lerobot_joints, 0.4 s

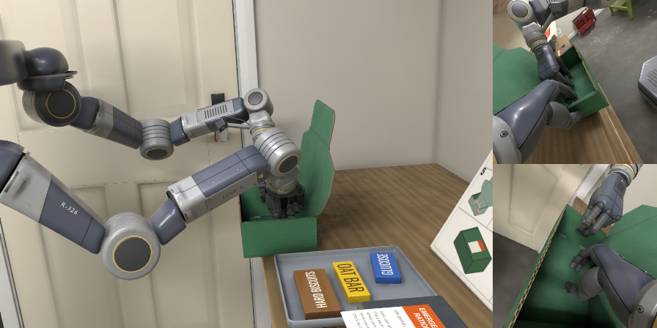R joints -16 52 -4 57 36 -87 -56, 565 68 838, 2 4 -100, 18 98 4, 29, tips 16 25 124, 24 69 125, 6 69 125, -10 40 66, -21 39 59. L joints 40 64 -56 63 90 -92 -71, 548 203 870, 1 -7 -100, -7 100 -7, 13, tips 15 -40 124, 24 -67 124, 5 -69 124, -10 -43 56, -22 -41 51. Torso joints 506. Base. Camera 472 -860 1247, 3 96 -27, 100 -5 -6
{"right_j1.pos": -16.1, "right_j2.pos": 51.8, "right_j3.pos": -3.8, "right_j4.pos": 57.0, "right_j5.pos": 36.4, "right_j6.pos": -86.6, "right_j7.pos": -55.6, "right_grip.pos": 30, "right_thumb_x.pos": 15.7, "right_thumb_y.pos": 25.0, "right_thumb_z.pos": 124.2, "right_index_x.pos": 23.6, "right_index_y.pos": 68.6, "right_index_z.pos": 125.2, "right_middle_x.pos": 6.4, "right_middle_y.pos": 68.6, "right_middle_z.pos": 125.1, "right_ring_x.pos": -9.7, "right_ring_y.pos": 39.9, "right_ring_z.pos": 65.7, "right_little_x.pos": -21.0, "right_little_y.pos": 39.1, "right_little_z.pos": 59.5, "left_j1.pos": 39.9, "left_j2.pos": 64.0, "left_j3.pos": -56.3, "left_j4.pos": 62.6, "left_j5.pos": 89.7, "left_j6.pos": -91.6, "left_j7.pos": -70.7, "left_grip.pos": 14, "left_thumb_x.pos": 14.8, "left_thumb_y.pos": -39.9, "left_thumb_z.pos": 124.0, "left_index_x.pos": 23.5, "left_index_y.pos": -67.1, "left_index_z.pos": 124.4, "left_middle_x.pos": 5.4, "left_middle_y.pos": -68.9, "left_middle_z.pos": 124.2, "left_ring_x.pos": -9.8, "left_ring_y.pos": -43.2, "left_ring_z.pos": 55.8, "left_little_x.pos": -22.2, "left_little_y.pos": -41.4, "left_little_z.pos": 50.9, "t1.pos": 505.5, "forward.pos": 0.0, "left.pos": 0.0, "turn_left.pos": 0.0}

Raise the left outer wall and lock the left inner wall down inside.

{"right_j1.pos": -16.0, "right_j2.pos": 50.1, "right_j3.pos": -3.3, "right_j4.pos": 55.6, "right_j5.pos": 37.1, "right_j6.pos": -84.6, "right_j7.pos": -57.6, "right_grip.pos": 30, "right_thumb_x.pos": 13.7, "right_thumb_y.pos": 25.1, "right_thumb_z.pos": 125.2, "right_index_x.pos": 24.4, "right_index_y.pos": 68.3, "right_index_z.pos": 125.2, "right_middle_x.pos": 6.9, "right_middle_y.pos": 69.0, "right_middle_z.pos": 125.1, "right_ring_x.pos": -9.7, "right_ring_y.pos": 39.9, "right_ring_z.pos": 65.8, "right_little_x.pos": -20.8, "right_little_y.pos": 39.1, "right_little_z.pos": 59.5, "left_j1.pos": 40.9, "left_j2.pos": 62.3, "left_j3.pos": -53.8, "left_j4.pos": 59.3, "left_j5.pos": 95.1, "left_j6.pos": -91.6, "left_j7.pos": -75.2, "left_grip.pos": 0, "left_thumb_x.pos": 20.9, "left_thumb_y.pos": -76.4, "left_thumb_z.pos": 102.8, "left_index_x.pos": 21.5, "left_index_y.pos": -53.4, "left_index_z.pos": 120.1, "left_middle_x.pos": 5.4, "left_middle_y.pos": -59.5, "left_middle_z.pos": 120.8, "left_ring_x.pos": -9.8, "left_ring_y.pos": -43.3, "left_ring_z.pos": 55.5, "left_little_x.pos": -21.8, "left_little_y.pos": -41.5, "left_little_z.pos": 51.5, "t1.pos": 504.4, "forward.pos": 0.0, "left.pos": 0.0, "turn_left.pos": 0.0}
